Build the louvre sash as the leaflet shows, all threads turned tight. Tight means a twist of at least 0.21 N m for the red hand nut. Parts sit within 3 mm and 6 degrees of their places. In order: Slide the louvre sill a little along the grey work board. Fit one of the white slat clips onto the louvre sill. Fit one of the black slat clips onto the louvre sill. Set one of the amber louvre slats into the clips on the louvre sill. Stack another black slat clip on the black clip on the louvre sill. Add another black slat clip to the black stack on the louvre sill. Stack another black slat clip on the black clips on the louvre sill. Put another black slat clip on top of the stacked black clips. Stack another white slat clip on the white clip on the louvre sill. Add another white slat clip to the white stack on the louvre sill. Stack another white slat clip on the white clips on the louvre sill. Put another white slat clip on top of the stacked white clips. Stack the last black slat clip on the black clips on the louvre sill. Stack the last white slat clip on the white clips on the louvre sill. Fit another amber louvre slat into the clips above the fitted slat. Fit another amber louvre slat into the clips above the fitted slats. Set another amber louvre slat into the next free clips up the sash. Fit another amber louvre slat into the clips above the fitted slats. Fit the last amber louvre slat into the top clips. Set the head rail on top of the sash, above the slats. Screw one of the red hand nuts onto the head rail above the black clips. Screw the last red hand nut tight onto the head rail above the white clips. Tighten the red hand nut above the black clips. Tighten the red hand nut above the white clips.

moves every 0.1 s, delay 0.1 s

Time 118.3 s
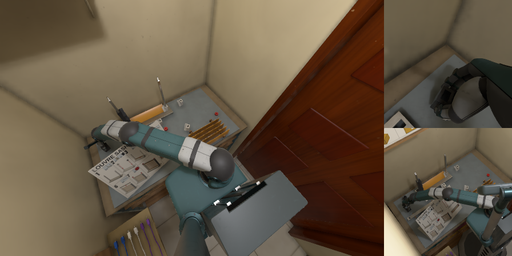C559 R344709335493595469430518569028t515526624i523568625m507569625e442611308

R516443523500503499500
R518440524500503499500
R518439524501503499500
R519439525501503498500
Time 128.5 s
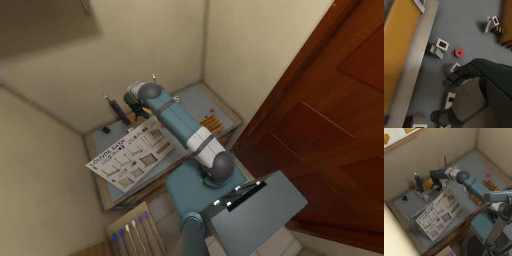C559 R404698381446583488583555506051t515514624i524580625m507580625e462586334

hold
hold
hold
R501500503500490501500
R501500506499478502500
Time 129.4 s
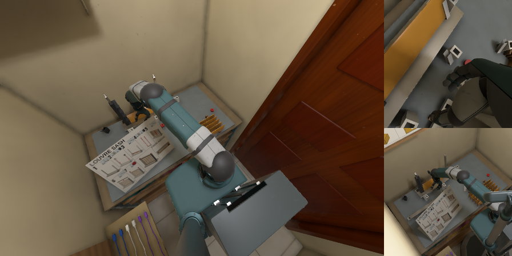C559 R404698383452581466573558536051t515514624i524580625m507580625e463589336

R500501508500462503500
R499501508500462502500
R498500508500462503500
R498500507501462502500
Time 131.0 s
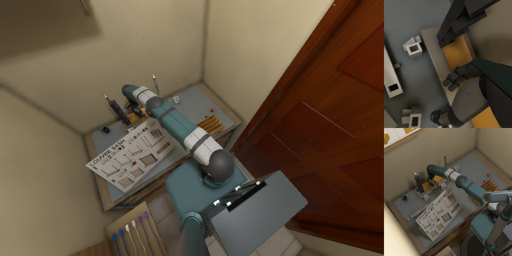C559 R406698392552582476426557536051t515514624i524580625m507580625e461609339

R502500501503462500500
R502500500503462500500
R503499500503462500500
R503500501503464499500
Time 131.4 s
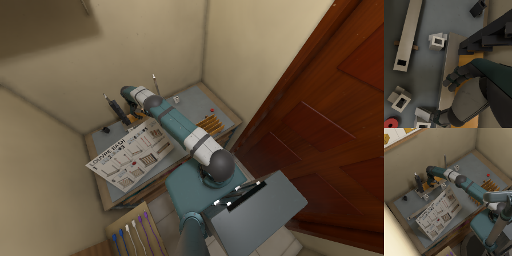C559 R407699394556582510418557494051t515514624i524580625m507580625e460605338

R503500501503469499500
R502500501502476499500
R501500500501487500500
R501500500
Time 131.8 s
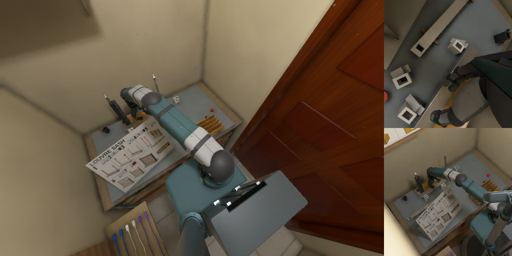C559 R407698395546581536428558462051t515514624i524580625m507580625e460600337

hold
R500499501500500500500
hold
R500500500
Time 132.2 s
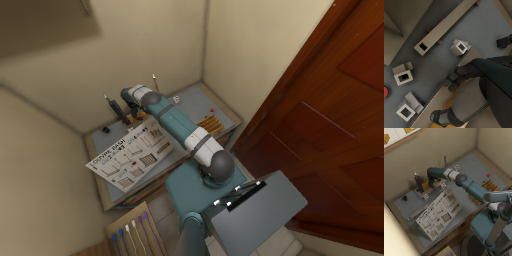C559 R407698395545581538430558459051t515514624i524580625m507580625e460599337

R501500500499502500500
R502500500498512499500
R502500500497523499500
R503500500496532499500
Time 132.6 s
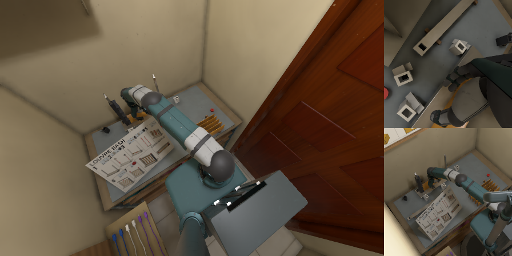C559 R408698395548581534428558463051t515514624i524580625m507580625e460600337

R505499500496537498500
R506499500496539497500
R506500500496539497500
R507501500497539496500
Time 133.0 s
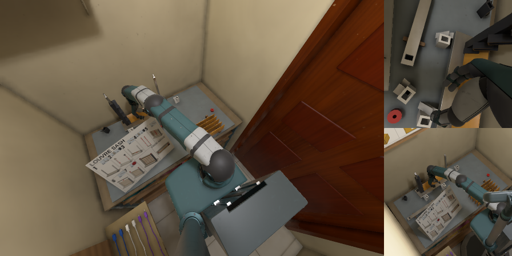C559 R410698394559581503419559499051t515514624i524580625m507580625e461607339

R507500500497539496500
R508500500498539496500
R509500500498538495500
R509500499498538495500
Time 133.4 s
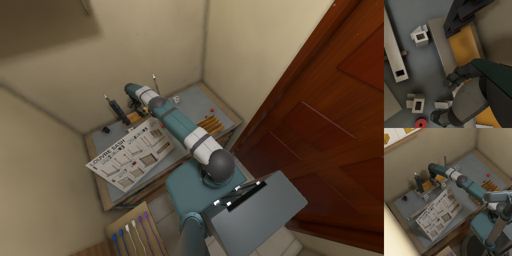C559 R413698393555577467433564538051t515514624i524580625m507580625e463611341

R509500498499539494500
R509499498499539494500
R510499498500538494500
R510499497500538493500
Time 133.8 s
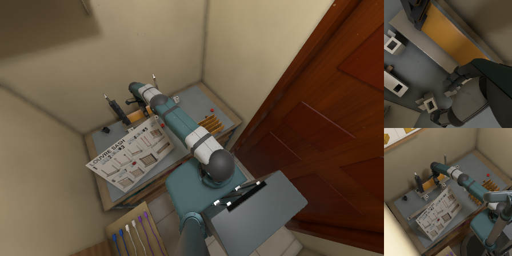C559 R416698391534572440468569565051t515514624i524580625m507580625e465609343

R510499496500539492500
R510500495500538492500
R510499495501538491500
R510499494501538491500
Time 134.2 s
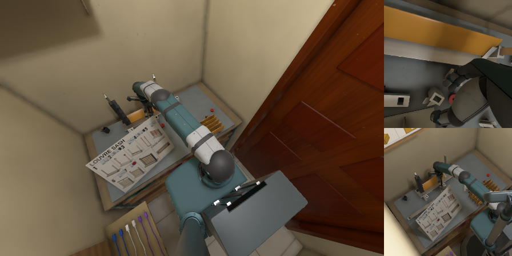C559 R419698389501570429520570569051t515514624i524580625m507580625e468600344

R510498494502538490500
R510498493502537490500
R509499492502537489500
R508499492503537488500
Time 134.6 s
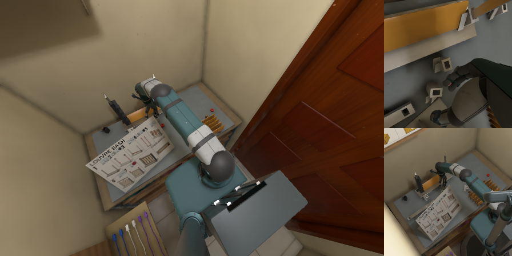C559 R422697387477573436557563552051t515514624i524580625m507580625e469595344

R507498492503535488500
R506498493503529490500
R504499494502522492500
R502499496501512495500
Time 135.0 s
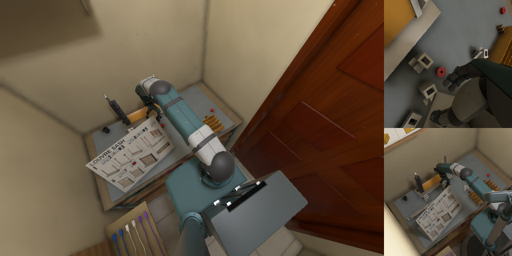C559 R425697385462581454584550519051t515514624i524580625m507580625e469590343

R501500499500505498500
R500500500
hold
R499502501
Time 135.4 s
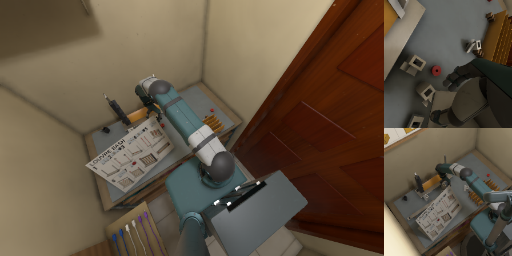C559 R425697384461583460588546510051t515514624i524580625m507580625e469590342

R497512505497498499500
R495522510495497497500
R495528509495498497500
R497528505496498498500
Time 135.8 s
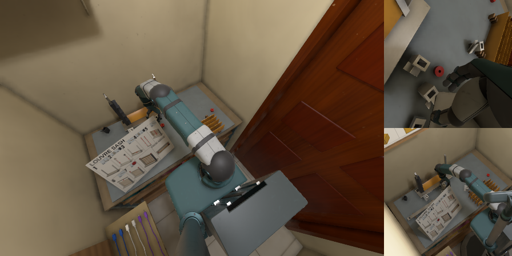C559 R424703386464582455589544510051t515514624i524580625m507580625e468604345

R500524498498498499500
R501521493
R501517492500499500500
R501513493
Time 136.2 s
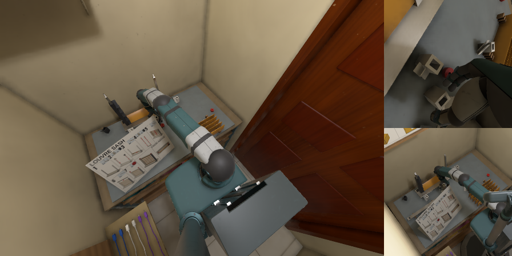C559 R424712385467581452590543510051t515514624i524580625m507580625e467612345

R501509495
R500505497t500506500i500494500m500494500
R500502499t500512500i500488500m500488500
R500501499t500512500i500488500m500488500
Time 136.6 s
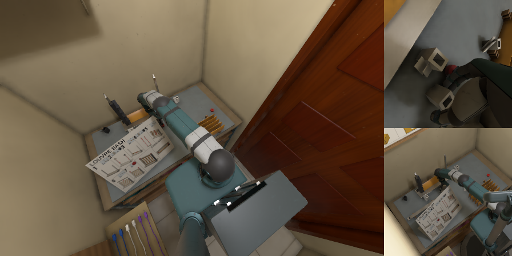C559 R424716383467581452590543511049t515515624i524579625m507579625e466614344

Rt500501500i500499500m500499500
Rt500502499i499500499m499501499
Rt501507498i499498499m499499499
Rt501514497i499492499m499493498
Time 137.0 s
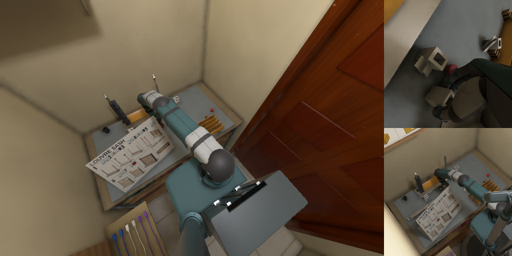C559 R424716383467581452590543511035t515522624i524572625m507571625e466614344

R501499500500499500500
R502490500500497502500
R504481500500494504500i500493499m500494499
R510478499501487509500
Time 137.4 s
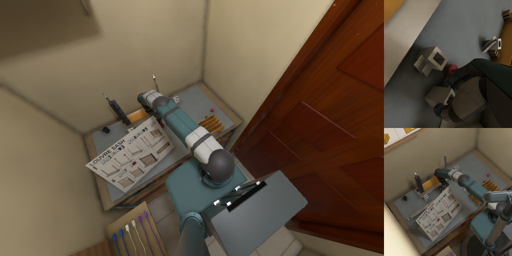C559 R424715383467581451589544513029t515525624i523570626m506569625e467611344

R516481498503479514500i499493498
R519481498504472517500
R521480497506468517500
R521479497508466516500
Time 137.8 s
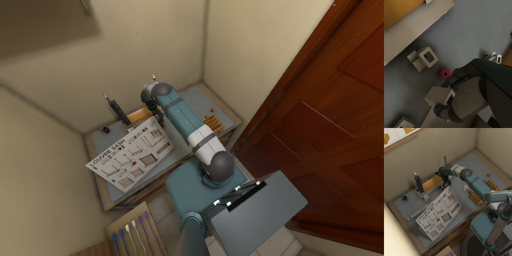C559 R430706382467576445573558537029t515525624i524569625m506569625e471592344

R520480496509466514500
R519481496510466512500
R518482496511465510500
R518484497512465508500
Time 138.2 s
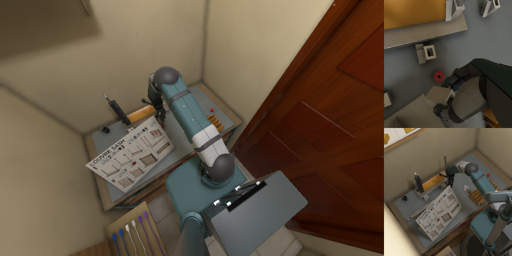C559 R438698381479578441533562571029t515525624i523569625m506568625e478574341

R518486497513465506500
R516490497514465504500
R515493498515465502500
R514499499515465500500
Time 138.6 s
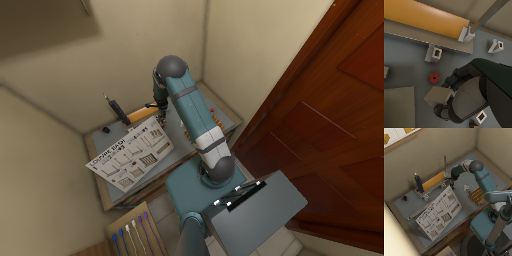C559 R446693380499587451487548587029t515525624i523569625m506568625e484563337

R513505500516465499500
R512513501516466497500
R511518502516466495500
R510523503517466494500
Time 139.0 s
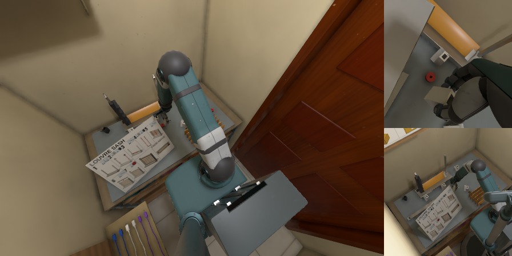C559 R453695381518595476445530578029t515525624i523569625m506568625e486560335

R510526504518467493500
R510528505517469492500
R509528505517471491500
R507523504514476492500
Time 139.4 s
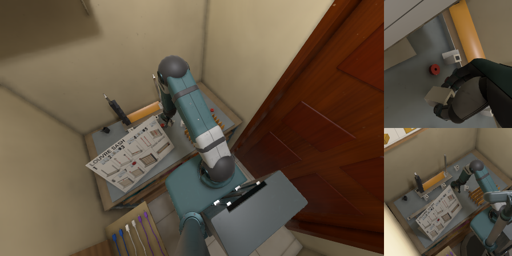C559 R457705384531594512417521551029t515525624i523569625m506568625e484566340

R505517502511483494500
R503509501506491497500
hold
hold
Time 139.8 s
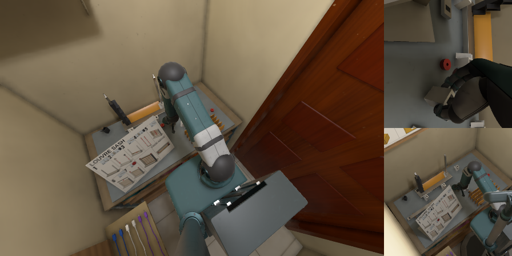C559 R460712386533588535408522532029t515525624i523569625m506568625e482573343

hold
R500507500500501501500
R500514500501502502500
R501513500503504505500
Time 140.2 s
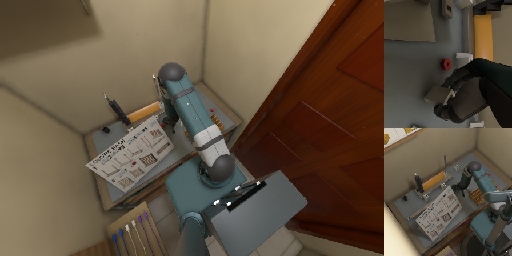C559 R459714386532588535408521532029t515525624i523569625m506568625e481576344

R501507500505507509500
R502502499506510512500
R502501499505511513500t500508498i500496499m500496498
R501501500503507509500t501503500i500499500m500499500
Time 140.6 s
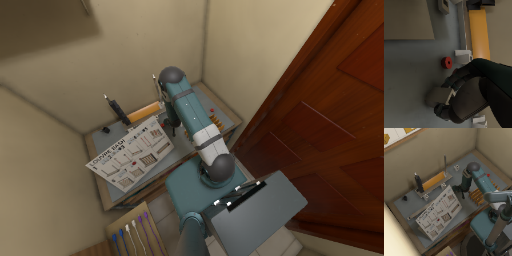C559 R460717386526589538409509541028t515525624i523568625m506568625e481579346

R500501500502503504500t501499500i500502500m500501500
R500501500t501497500i500504500m500503500
R500501500500500500500t501495500i500506500m500505500
R500500500t500489500i500510500m500512500
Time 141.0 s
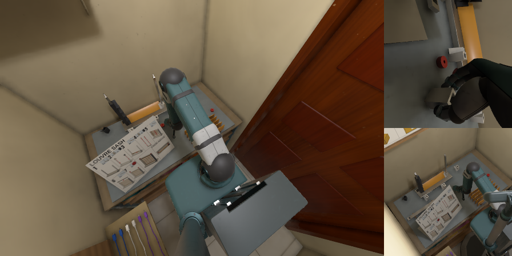C559 R460717386521590539412500547032t515524624i523570625m506570625e481581347

Rt500491500m500509500
hold
hold
R498487495499500500500
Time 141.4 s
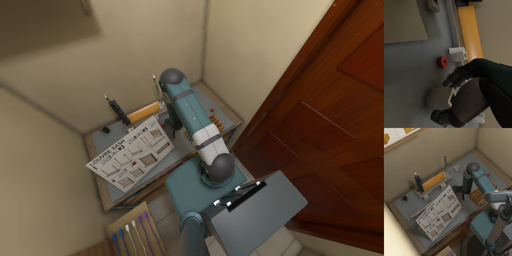C559 R460717386521590539412500547051t515514624i523579625m506580625e481581347

R496475492497501501500
R498472496491509504500
R501478505484519507500
R504482512479526509500
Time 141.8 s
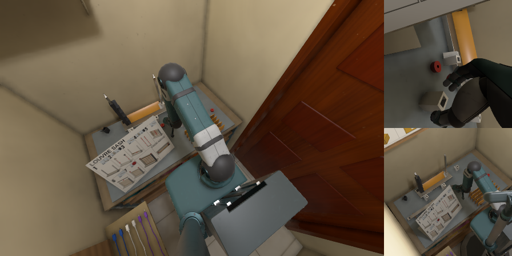C559 R459710384520592533414501551052t515514624i523580625m506581625e482573343

R505484514477530508500
R506486514478532508500
R507489513479533507500
R508492512479533505500
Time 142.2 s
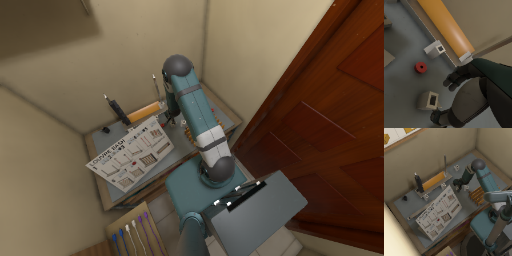C559 R460703388514599495441512580052t515514624i523580625m506581625e488565341

R508494511479534503500
R508496510480534502500
R508498509481535501500
R507499507482535499500
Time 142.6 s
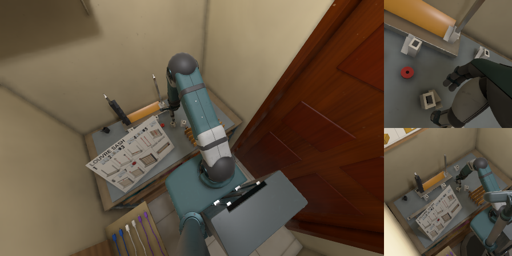C559 R462700391498593463482536592052t515514624i523580625m506581625e492566343

R507499507482535497500
R506500506482535495500
R505500505483535494500
R505501504484535492500
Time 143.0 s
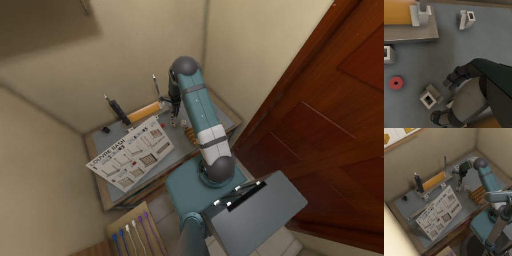C559 R464700393478581446527558576052t515514624i523580625m506581625e493571347

R504501504485535490500
R503501503485535487500
R502500502485534485500
R501500502486533483500
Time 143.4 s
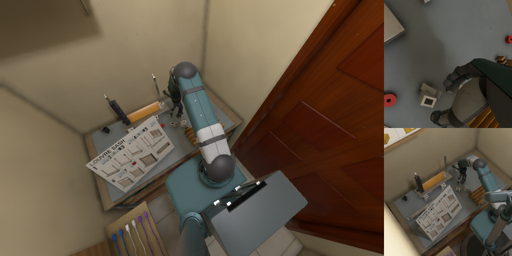C559 R465700395461574445566564538052t515514624i523580625m506581625e493579352

R500500502487532481500
R499500502488531478500
R499499502489530476500
R498499502490528474500
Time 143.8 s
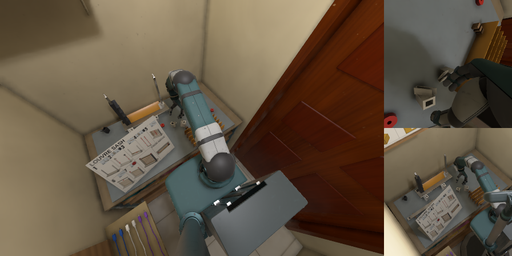C559 R466700396456575451589545491052t515514624i523580625m506581625e490591356

R498499502491525474500
R498500501493520477500
R499501501495514482500
R500501501497507490500
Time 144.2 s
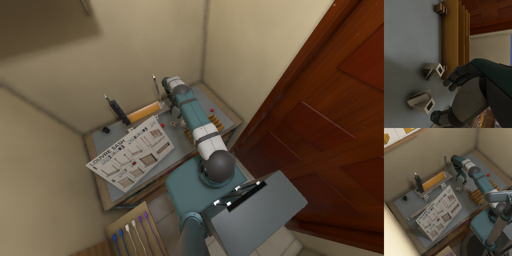C559 R465699397468584455589509455052t515514624i523580625m506581625e487610357

hold
hold
R501500500500500500500
R500500500
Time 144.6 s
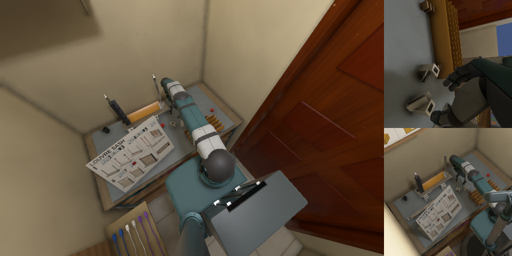C559 R465700397473585455586500449052t515514624i523580625m506581625e487619357

hold
R499502499
R498510494499499500500
R496519489499497501500
R495525487499497501500
